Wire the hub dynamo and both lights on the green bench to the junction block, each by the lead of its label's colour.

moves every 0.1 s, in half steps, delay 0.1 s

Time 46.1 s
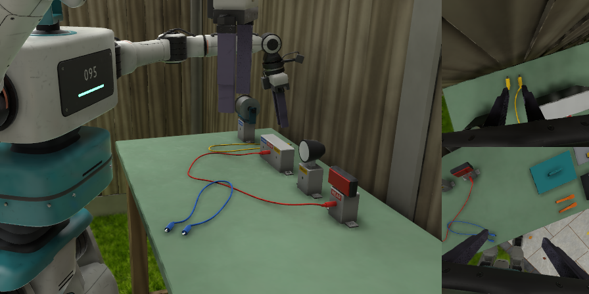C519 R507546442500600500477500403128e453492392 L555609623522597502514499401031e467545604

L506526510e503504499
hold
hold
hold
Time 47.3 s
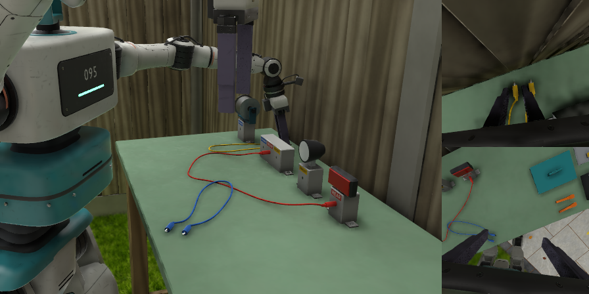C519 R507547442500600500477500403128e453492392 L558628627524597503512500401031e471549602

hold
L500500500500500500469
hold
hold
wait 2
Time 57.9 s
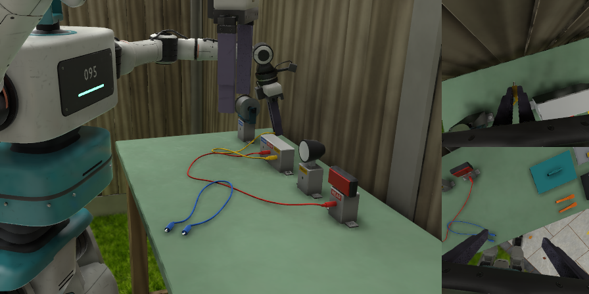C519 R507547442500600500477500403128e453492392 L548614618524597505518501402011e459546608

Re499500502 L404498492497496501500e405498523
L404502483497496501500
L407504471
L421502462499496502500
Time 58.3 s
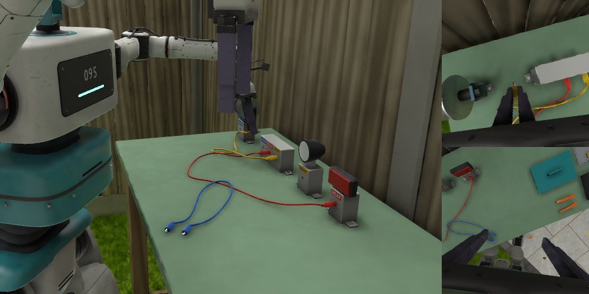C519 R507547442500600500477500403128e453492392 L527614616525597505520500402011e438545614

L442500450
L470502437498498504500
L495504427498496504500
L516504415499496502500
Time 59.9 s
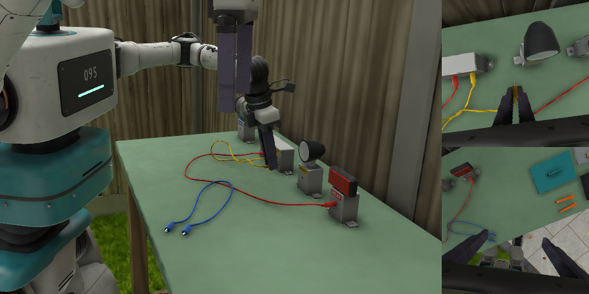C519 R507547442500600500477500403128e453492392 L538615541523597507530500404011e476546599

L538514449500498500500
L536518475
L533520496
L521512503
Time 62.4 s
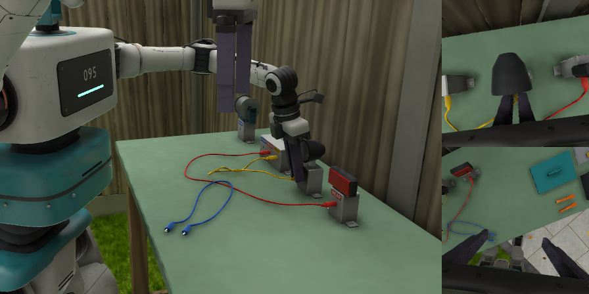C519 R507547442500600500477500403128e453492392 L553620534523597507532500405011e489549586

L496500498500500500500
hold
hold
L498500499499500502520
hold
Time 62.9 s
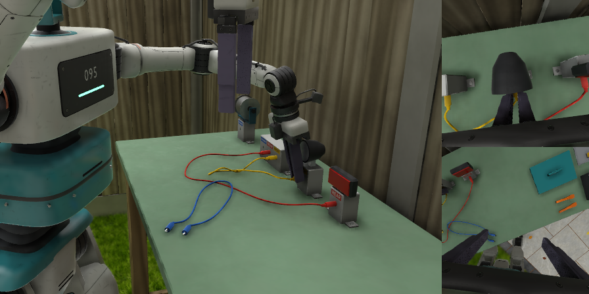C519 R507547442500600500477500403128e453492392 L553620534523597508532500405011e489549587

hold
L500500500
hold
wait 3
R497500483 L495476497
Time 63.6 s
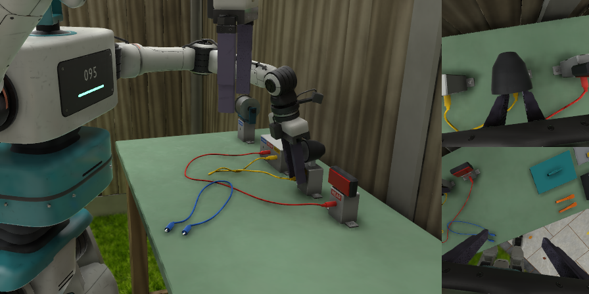C519 R507547442500600500477500403128e453492392 L553620534523597507532500405031e489549586

R492500465 L487452494500502500500e498478504
R488500450 L475446479500514500500e497472507
R485500444 L462452464502530501500e497482507
R486500442 L453470449502544501500e498494504
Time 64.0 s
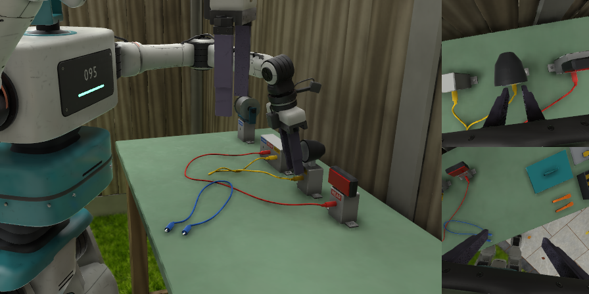C519 R505547434500600500477500403128e449493384 L549610531524597505524500403031e488545588

R486500442 L450488438500554500500e500496500
R489500448 L448498433500560500500
R490500460 L448498433499560502500
R494500480 L447500435499558502500
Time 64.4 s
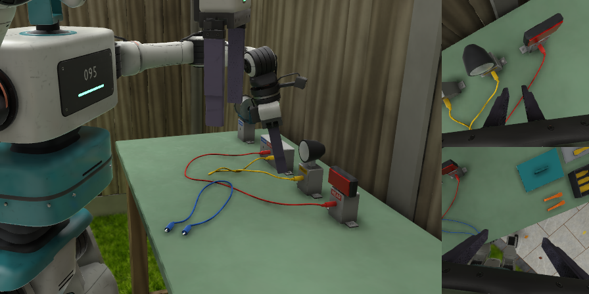C519 R503547422500600500477500403128e444495376 L537607517524597496482501402031e489545587

L448498433500558500500
L447498435500560500500
R500500500 L445498434499560502500
L443502433499558502500e521496475
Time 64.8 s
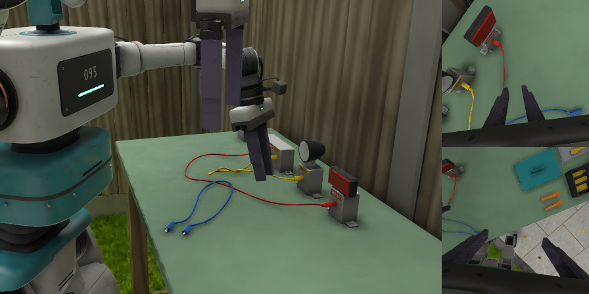C519 R502547420500600500477500403128e444495376 L527607504521597487445501417031e491545584

L442504435499558502500
L442506435500560500500
L442508435500560500500
L442510437499558502500
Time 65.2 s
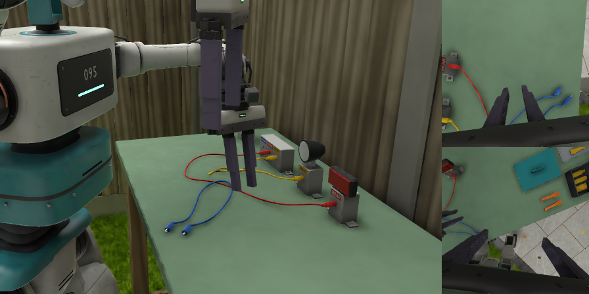C519 R502547420500600500477500403128e444495376 L514607489512597480413501450031e496545577

L440512436499558502500
L440514436500558500500
L440516436500558500500e526502437
L439516438499560502500
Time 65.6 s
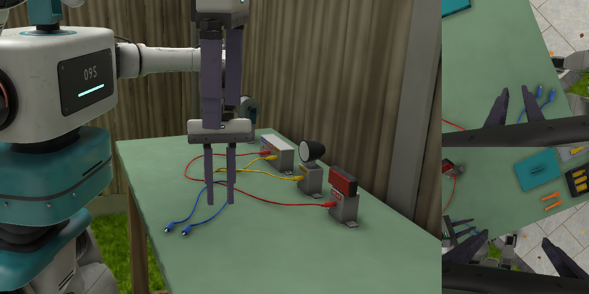C519 R502547420500600500477500403128e444495376 L501610475502597477400500494031e502547565

L441512438497560501500
L441514438498558499500
L442514441500556500500
L454510453500544500500
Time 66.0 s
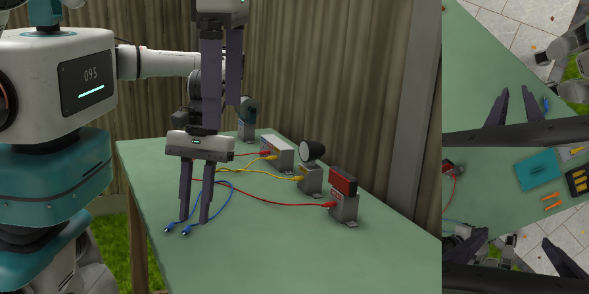C519 R502546420500600500477500403128e444495376 L487613461491597478408500539031e506549549

L469506467498530499500
L485504484497516501500
L495502496
hold
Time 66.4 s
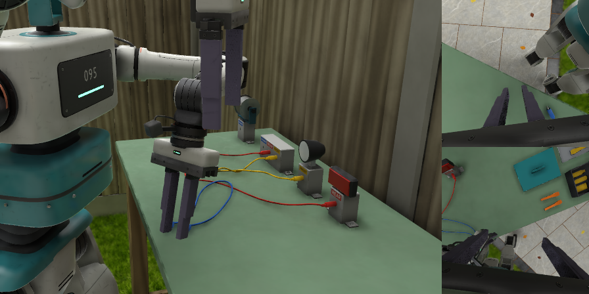C519 R502547420500600500477500403128e444495376 L479615453485597481421500561031e507551539

hold
B500500504
B500500517
B500500534
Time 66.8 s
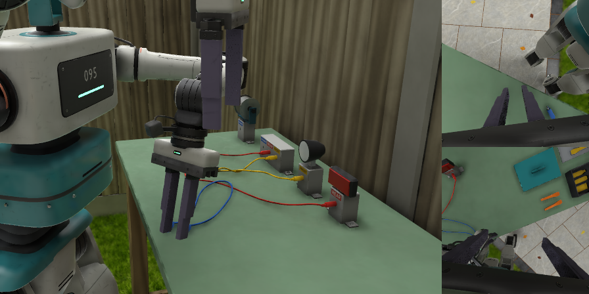C519 R502547421500600500477500403128e444495376 L479615453485597481421500561031e507551539

R503500504 L501500503 B500500549
B500500558
R501500503 L501500503 B500500563
B500500562
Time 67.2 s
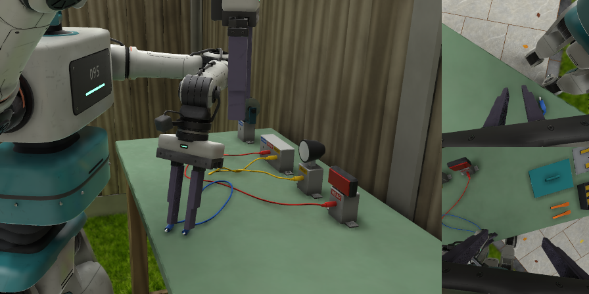C519 R511547438500600500494500400128e463495386 L483615466489597478412500547031e494551558

B500500555
B500500544
R499500497 B500500529
L499500497
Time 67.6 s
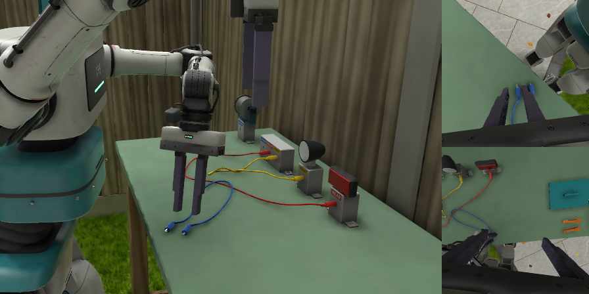C519 R516547454500600500508500400128e474495394 L484615478492597477406500533031e484551569

R500500496
hold
hold
hold
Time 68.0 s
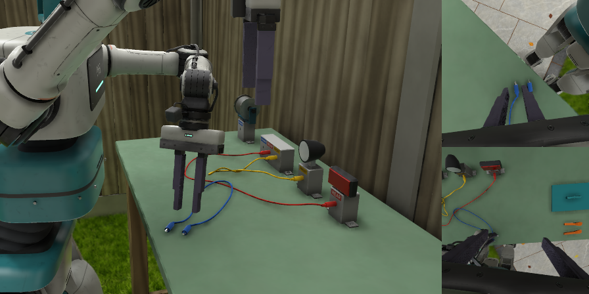C519 R516547456500600500510500401128e476495395 L484615479492597477405500532031e482551570

L499516502
L499534502
L499544502
L499544502500498500500
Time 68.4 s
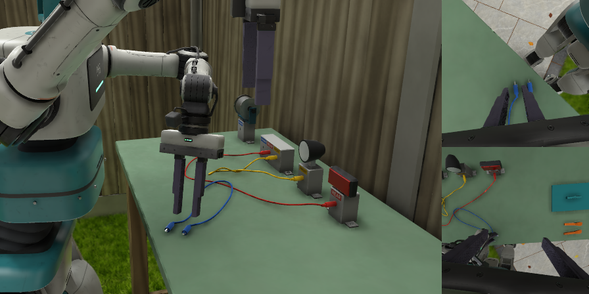C519 R516547456500600500510500401128e476495395 L484620480492597477405500532031e482555570

L499538502
L499530502
L500516500
hold
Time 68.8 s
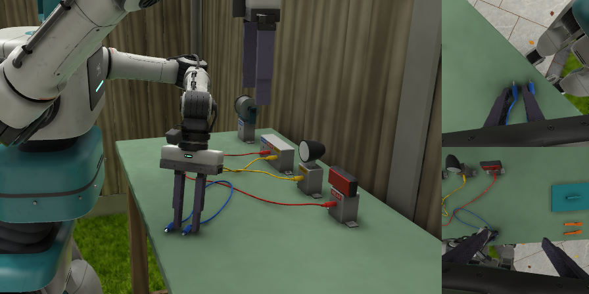C519 R516547456500600500510500401128e476495395 L484628480492597477405500531031e481558570

hold
L500500500500500500469
hold
hold
hold
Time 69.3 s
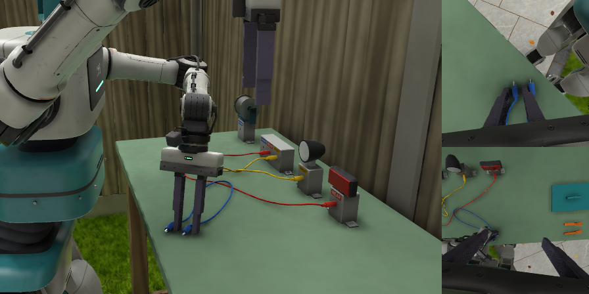C519 R516547456500600500510500401128e476495395 L484628480492597477405500531030e481558570

hold
hold
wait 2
L502476501
L502452505500498500500
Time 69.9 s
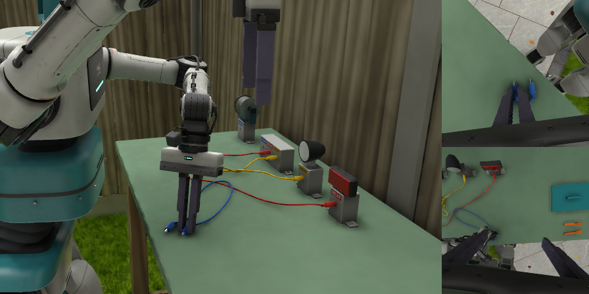C519 R516547456500600500510500401128e476495395 L484628480492597477405500531011e481558570

L506440520500488500500
L512442539500476500500
L522462566500462500500e471472561
L529486587501450503500e456482579
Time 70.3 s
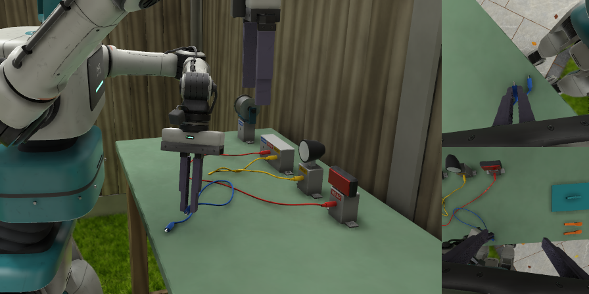C519 R516547456500600500510500401128e476495395 L486616485495597476402501521011e480552576

L532498600501442503500
L533502602500440500500
L531502601500442500500
L531502601502442501500
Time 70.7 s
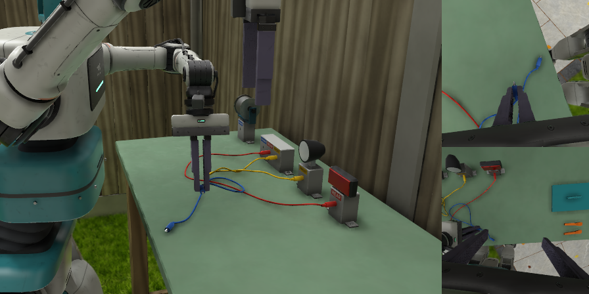C519 R516547456500600500510500401128e476495395 L493614509507597476404500473011e463550598

L533502602502442501500
L533502602502442501500
L532502604502440501500e439492540
L532502604503440499500e445488531
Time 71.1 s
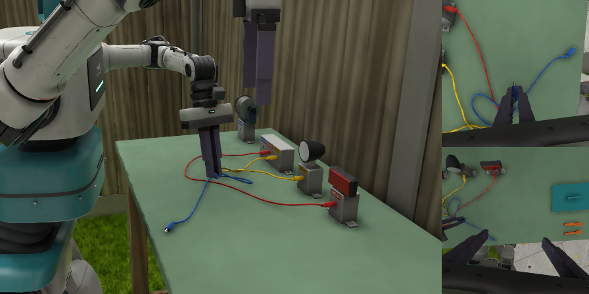C519 R516547456500600500510500401128e476495395 L501615532516597481425499433011e449549609

L532502604501442498500
L532502604500442500500
L530502603502442501500
L530502603502440501500
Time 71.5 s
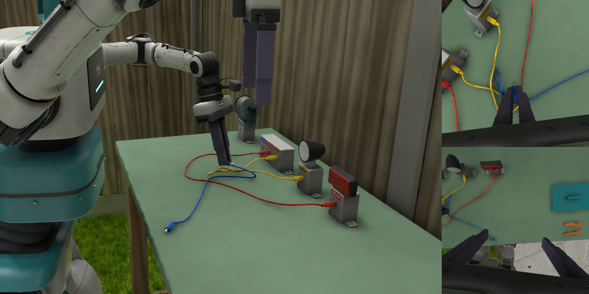C519 R516547456500600500510500401128e476495395 L507615552522597489458499409011e440548614

L530500605500440500500
L530500605501442498500
L531504601503444499500
L533506593502450501500e504492500
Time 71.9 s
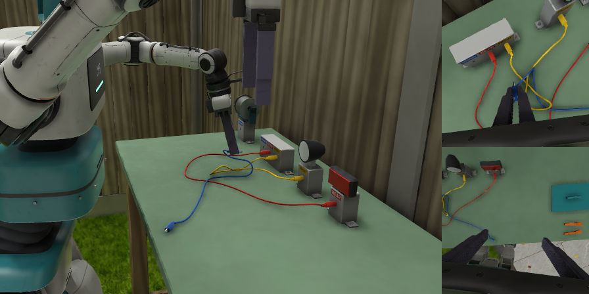C519 R516547456500600500510500401128e476495395 L514615576524597500502499400011e434548616

L538510569502466501500e516498494
L544512543501482498500e527506491
L543518525501492498500e529504490
L541516515
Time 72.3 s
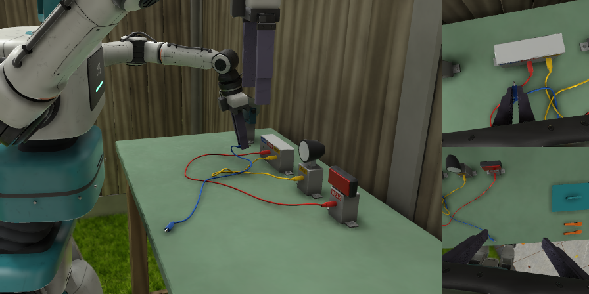C519 R516546456500600500510500401128e476495395 L522618592523597507530499405011e437548615

L525508508
hold
hold
hold
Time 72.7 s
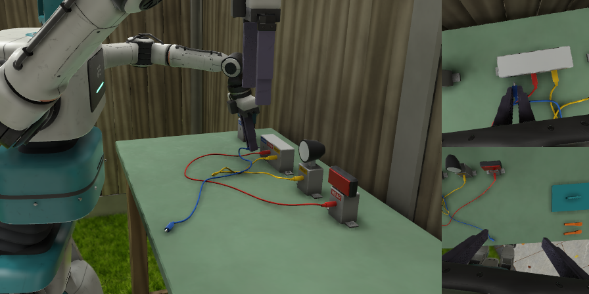C519 R517547456500600500510500401128e476496395 L528620594523597507531500405011e441549613

Re503490495 L506502501e508490497
L512502503
L512500503502500501500
L512500503
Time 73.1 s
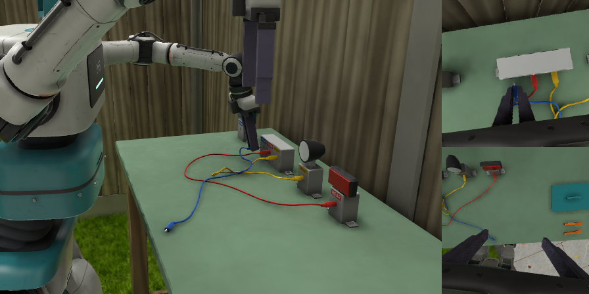C519 R516546456500600500510500401128e476494394 L529620594523597507531500405011e442547612

L514498502
L515500505
L515502505
L519502507502500496500
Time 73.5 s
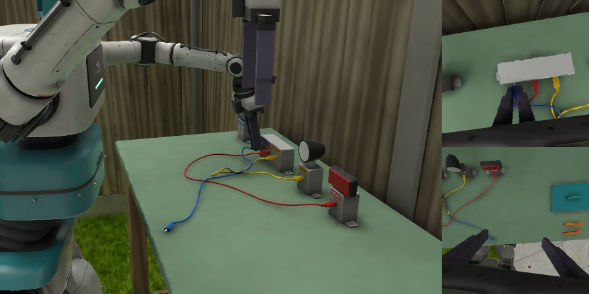C519 R516547456500600500510500401128e476495394 L531620595523597508531500405011e445548611

L523502507501500494500
L525504508501500494500
hold
hold
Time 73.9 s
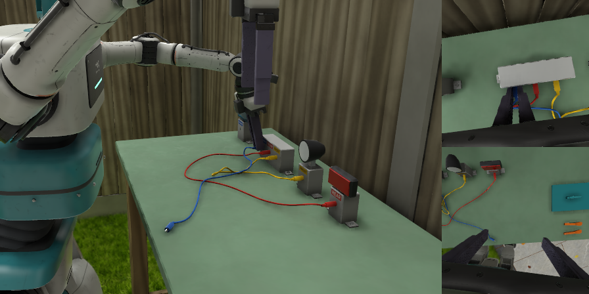C519 R516546456500600500510500401128e476495394 L533620595523597508531500405011e446548611

hold
L510502503500500496500
L504502502501500498500
L498502499
L496502498
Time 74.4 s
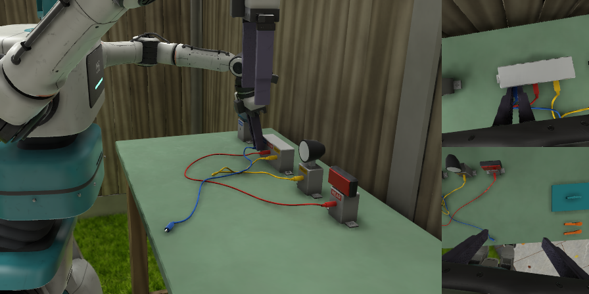C519 R516547456500600500510500401128e476495394 L533620595523597508531501405011e446548611

L496502498498500499500
hold
L497502496499500502500
hold
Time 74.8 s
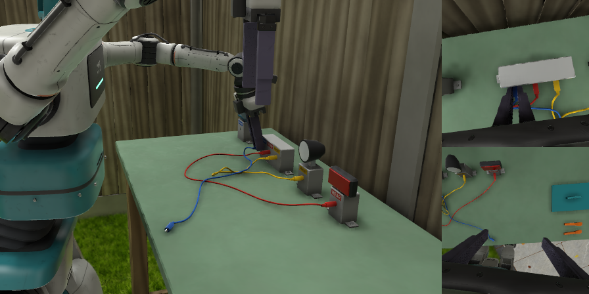C519 R517547456500600500510500401128e476495394 L533620595524597508531500405011e445548611

L496502498499500502520
hold
L498502499
hold
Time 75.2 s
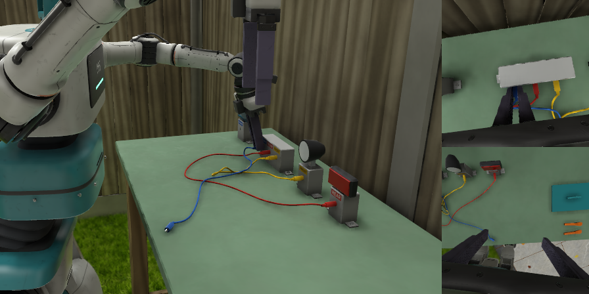C519 R517547456500600500510500401128e476495394 L533620595524597508531500405017e445548611

hold
hold
hold
L496478498
L488456492500502500500
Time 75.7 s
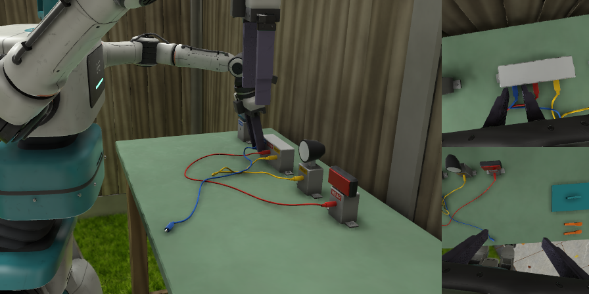C519 R516547456500600500510500401128e476495394 L533620595523597508531500405031e445548611

L477448474500512500500
L466454451500526500500
L460474426500540500500
L455498408499552502500e488494506
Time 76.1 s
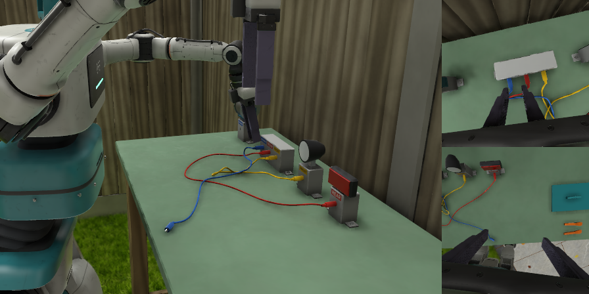C519 R516547456500600500510500401128e476495394 L528610589524597505521500402031e441545613

L453508400499556502500e495496502
L452506397499556502500
L451506399499556502500
L453506400499556502500
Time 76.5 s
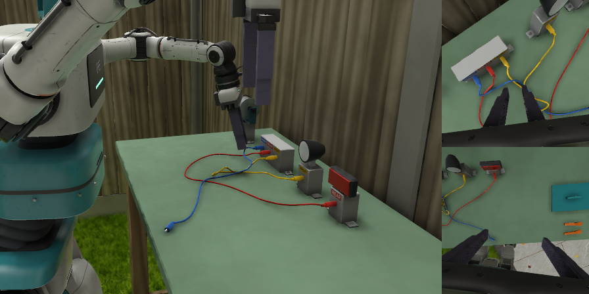C519 R516547456500600500510500401128e476494394 L517610567524597496480500402031e440545614

L452508397499558502500
L452508397497558501500e528500487
L451506399498556499500
L450504401500556500500
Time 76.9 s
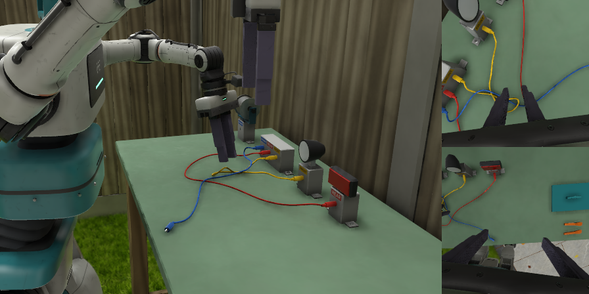C519 R517547456500600500510500401128e476495394 L505611542519597485435500424031e447546610

L448506400499556502500
L450506401499556502500
L450506401499556502500
L449506403497556501500e561504447
